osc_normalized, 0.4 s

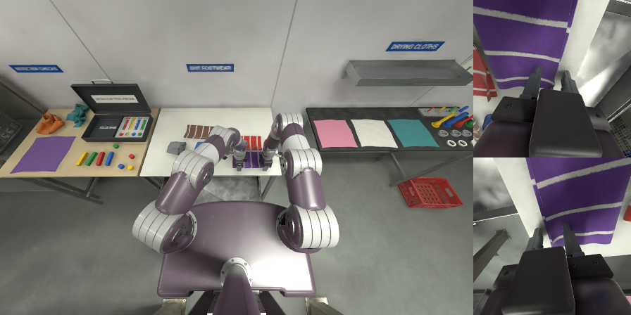R 466 -180 876, -4 0 -100, 100 0 -4, 42. L 465 -17 876, -5 1 -100, -100 1 5, 42. Base. Head 0 60. Camera 11 -1 1779, 50 0 -87, 0 -100 0

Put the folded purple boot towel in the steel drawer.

[-0.006, -0.001, -0.017, 0.002, -0.192, -0.001, 0.21, -0.003, -0.004, -0.009, 0.004, -0.205, 0.000, 0.21, 0.000, 0.000, 0.000, 0.000, 0.000]
